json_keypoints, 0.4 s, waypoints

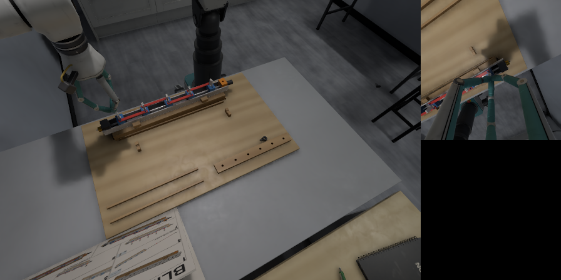R 400 -501 121, 0 0 -100, -85 -52 0, 0, tips 0 -4 200, 5 4 200, -5 4 200. Base. Camera 850 -419 607, -43 23 -87, 43 90 3
{"arm": {"points": [401.0, -501.2, 241.4, 409.0, -496.3, 121.4, 392.0, -506.7, 121.5], "thumb": [0.0, -3.7, 200.0], "index": [5.5, 4.0, 199.7], "middle": [-5.1, 4.0, 199.8]}, "base": [0.0, 0.0, 0.000]}

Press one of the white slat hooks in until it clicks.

{"arm": {"points": [400.6, -501.1, 214.9, 408.7, -496.1, 94.9, 391.6, -506.4, 95.0], "thumb": [0.0, 1.6, 198.1], "index": [0.4, 0.0, 196.9], "middle": [1.0, -0.8, 197.3]}, "base": [0.0, -0.1, 0.000]}
